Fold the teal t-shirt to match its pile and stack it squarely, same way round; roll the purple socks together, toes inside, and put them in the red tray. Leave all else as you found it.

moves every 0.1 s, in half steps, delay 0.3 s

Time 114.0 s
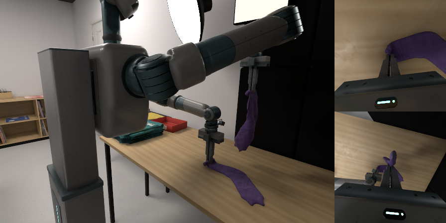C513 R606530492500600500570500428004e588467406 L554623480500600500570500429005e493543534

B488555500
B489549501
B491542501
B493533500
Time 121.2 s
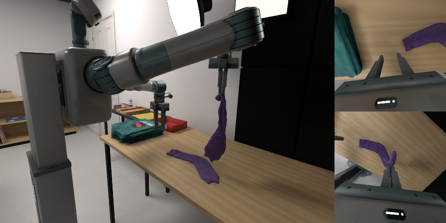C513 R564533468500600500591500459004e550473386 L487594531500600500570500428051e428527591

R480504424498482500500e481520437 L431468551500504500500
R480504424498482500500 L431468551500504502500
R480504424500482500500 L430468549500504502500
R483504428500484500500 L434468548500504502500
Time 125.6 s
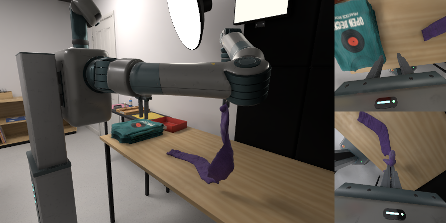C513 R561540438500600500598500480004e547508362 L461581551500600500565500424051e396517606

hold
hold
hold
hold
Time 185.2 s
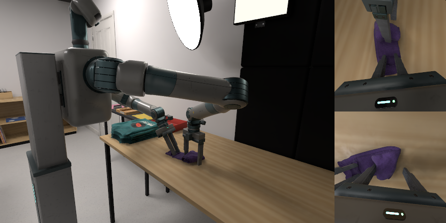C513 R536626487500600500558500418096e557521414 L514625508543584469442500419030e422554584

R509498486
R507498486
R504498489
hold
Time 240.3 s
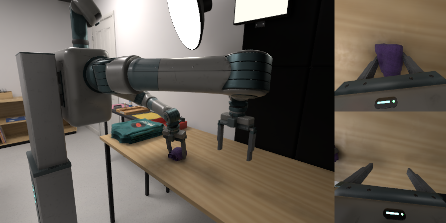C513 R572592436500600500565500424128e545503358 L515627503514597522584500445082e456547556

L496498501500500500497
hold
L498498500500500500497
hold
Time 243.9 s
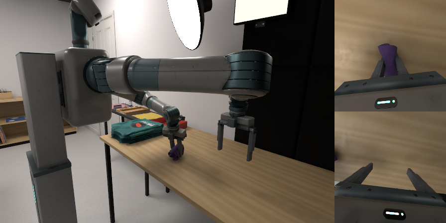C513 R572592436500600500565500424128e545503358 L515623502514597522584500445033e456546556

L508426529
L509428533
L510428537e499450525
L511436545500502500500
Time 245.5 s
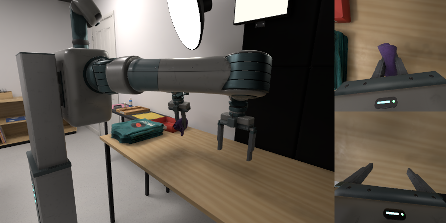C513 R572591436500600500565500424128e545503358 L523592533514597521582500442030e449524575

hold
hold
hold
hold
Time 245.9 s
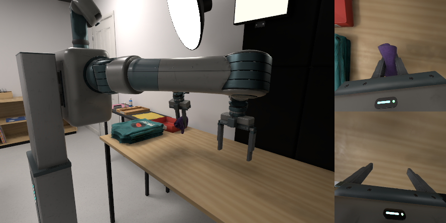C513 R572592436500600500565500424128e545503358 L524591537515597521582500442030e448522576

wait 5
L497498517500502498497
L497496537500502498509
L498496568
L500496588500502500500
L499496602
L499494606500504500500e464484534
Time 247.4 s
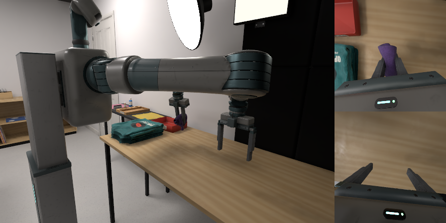C513 R572591436500600500565500424128e545503358 L525590556515597520580500440030e441521583

L500494610502504500500
L500494608
L500494610502504500500
L498496609
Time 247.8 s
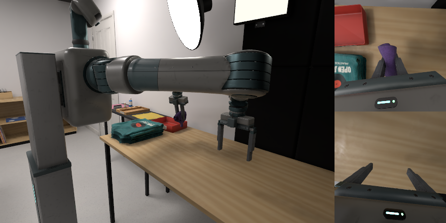C513 R572591436500600500565500424128e544503358 L525590574516597520579500439030e434520589

L490498608500504498500e479494515
L477500607
L466502603502504498500
L457506599502504500500
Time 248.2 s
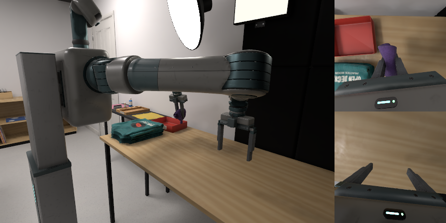C513 R572592436500600500565500424128e544503358 L525589592516597520578500437030e430519591

L453508600502504500500
L451508600
L453508600500504500500
L451508598500504500500e468502515
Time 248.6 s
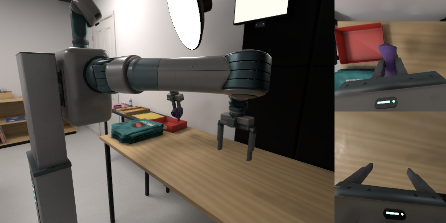C513 R572591436500600500565500424128e544503358 L520590609517596520576500436030e424519595

L451508598502504500500e474498513
L451508598502504500500
L453506598502504500500
L452506596500504500500
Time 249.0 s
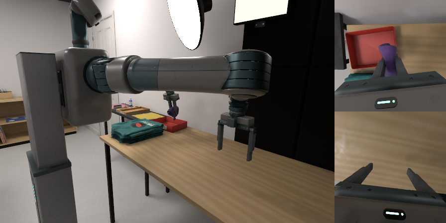C513 R572592436500600500565500424128e544503358 L513592625517597519575500434030e418520598

L458506582
L467506566
L477502539502502500500
L488500519
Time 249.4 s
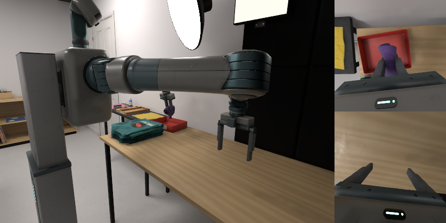C513 R572591436500600500565500424128e544503358 L506593641518597519573500432030e413520600

hold
hold
hold
hold
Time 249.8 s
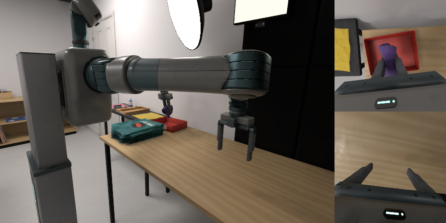C513 R572591436500600500565500424128e544503358 L503594647518596519573500431030e412520600

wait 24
L496506503
L495516505
L491530508498500500500
L490540510
L488546513
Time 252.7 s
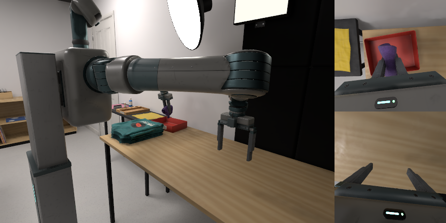C513 R572591436500600500565500424128e544503358 L502595648518596520573500431030e412521600

L488550513
L488550513
L488550513
L488550511
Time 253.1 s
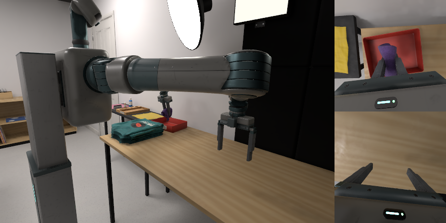C513 R572592436500600500565500424128e544503358 L501601650518597519573500432030e413524599

L489550508
L493550506
L496550501e525524483
L506544491
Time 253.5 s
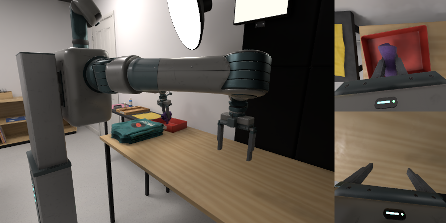C513 R572591436500600500565500424128e544503358 L500610652518597519573500431030e414528598

L516540480
L523534473
L527530470
L525522472
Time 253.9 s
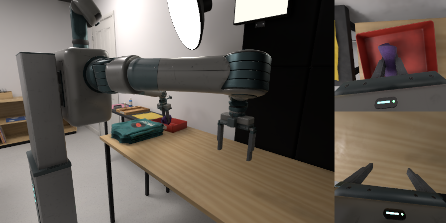C513 R572591436500600500565500424128e544503358 L500618652518597519573500431030e417532596

L518516478
L511510485
hold
L499500496
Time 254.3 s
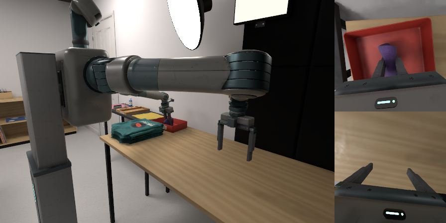C513 R572592436500600500565500424128e544503358 L505623647518597519573500432030e421535593

hold
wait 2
L498498498500500500540
L498498498500500500540
L498498498500500500540
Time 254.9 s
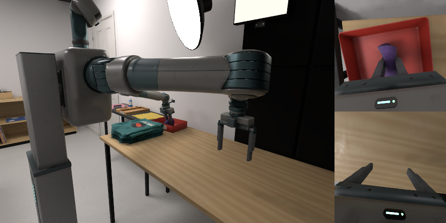C513 R572592436500600500565500424128e544503358 L506624646518597519573500432030e423536592

L496498499500500500540
L496498499500500498540
L496498499500500498513
hold
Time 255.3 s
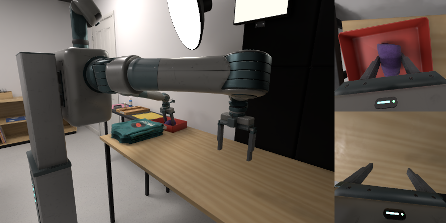C513 R572592436500600500565500424128e544503358 L506624646518597519573500432087e423536591

L498498498500500500500
hold
hold
hold
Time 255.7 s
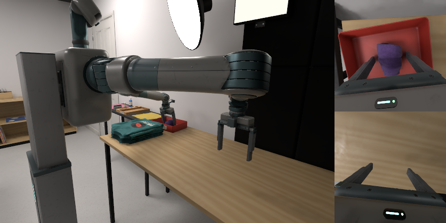C513 R572591436500600500565500424128e544503358 L506624646518597519573500432116e422536592

hold
L493484497
L491470494
L486448491
L483432487
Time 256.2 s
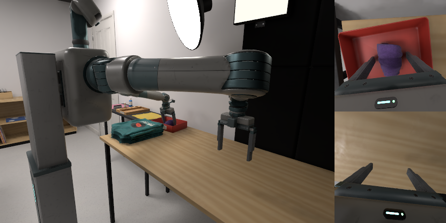C513 R572592436500600500565500424128e544503358 L506624646518597519573500432116e423536591

L483420485e465456530
L480416484
L480418482
L480420484
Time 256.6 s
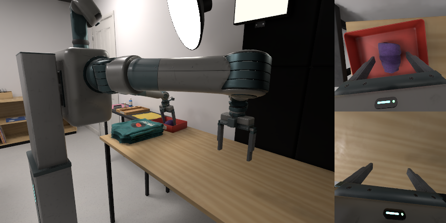C513 R572592436500600500565500424128e544503358 L505618645518597519573500431116e418533595

L485430487
L485444489
L490464492
hold
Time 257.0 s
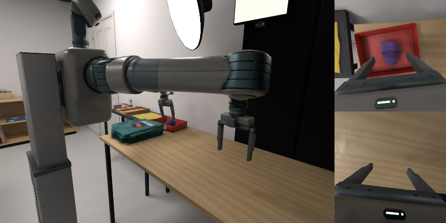C513 R572592436500600500565500424128e544503358 L502605642518596519573500432116e411526600

hold
hold
hold
L493482493500500498513
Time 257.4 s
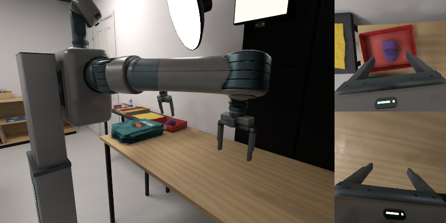C513 R572591436500600500565500424128e544503358 L501598641518597519573500432116e408522602

L485462485502502498500
L474434475503504495500e459466519
L468414466505504495500
L461400461507506494500
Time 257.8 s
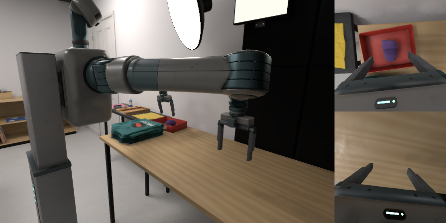C513 R572592436500600500565500424128e544503358 L501596640518597519573500432128e408522602

L460398455505506495500
L457408441505506493500
L456420427505504495500
L456434413505504495500
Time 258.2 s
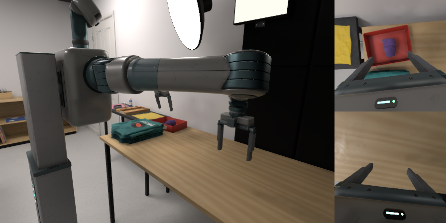C513 R572591436500600500565500424128e544503358 L496583635522595522571500430128e399516605

L456438407503504495500e455472507
L456442403503504495500e460470506
L456442403503504495500
L456444403503506495500
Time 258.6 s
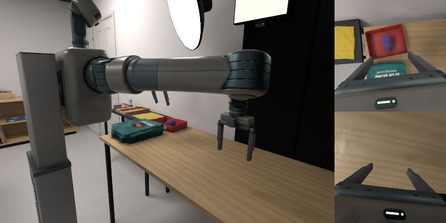C513 R572591436500600500565500424128e544503358 L489570623525594524569500428128e388510608

L456444403503506495500
L456444403
L456446405504504497500
L463452418
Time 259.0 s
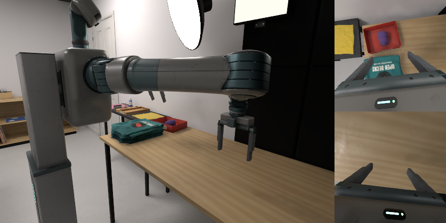C513 R572592436500600500565500424128e545503358 L483561608529592526567500426128e381506609

L470462435502504498500
L481478459
L490488480
L494494493500500500500
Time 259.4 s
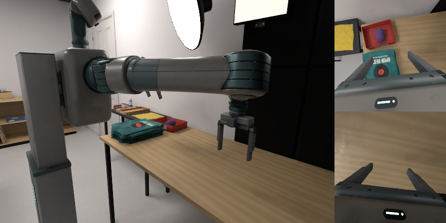C513 R572591436500600500565500424128e545503358 L476552593531591528566500425128e378502609

hold
hold
L498498498
hold
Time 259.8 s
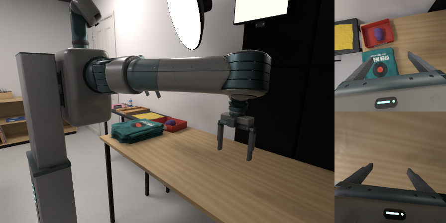C513 R572591436500600500565500424128e545503358 L475551590532591528565500424128e378501609

hold
hold
hold
hold
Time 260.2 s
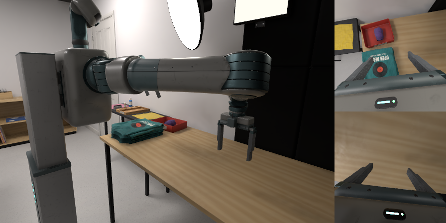C513 R572591436500600500565500424128e545503358 L475550590532591528565500424128e378501609

hold
hold
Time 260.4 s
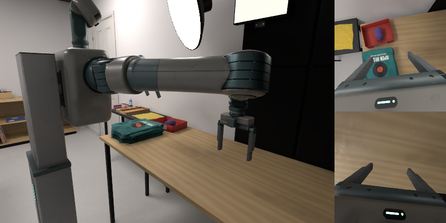C513 R572591436500600500565500424128e545503358 L475550590532591528565500424128e378501609

hold
hold
hold
hold
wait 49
done
